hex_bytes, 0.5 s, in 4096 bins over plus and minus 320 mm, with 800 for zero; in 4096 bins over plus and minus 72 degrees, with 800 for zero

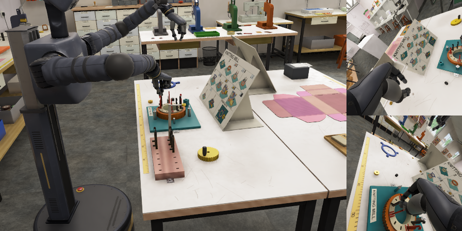R -76 517 1394, 5 100 9, 46 -10 88, 0, tips 15 40 124, 16 54 126, 6 45 64, -10 41 58, -22 41 52. L 18 311 1698, 0 100 0, -89 0 46, 5, tips 16 -32 124, 16 -61 125, 6 -44 74, -9 -40 65, -21 -39 59. Base. Camera 629, -1 41 91, 100 3 0

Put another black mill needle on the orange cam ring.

7FF7FE818800800800FE67F97C780E7F983380F8008008008037FE7FB800800800800800800800800800F2D800800800800800800800800800800800800800800800800800800
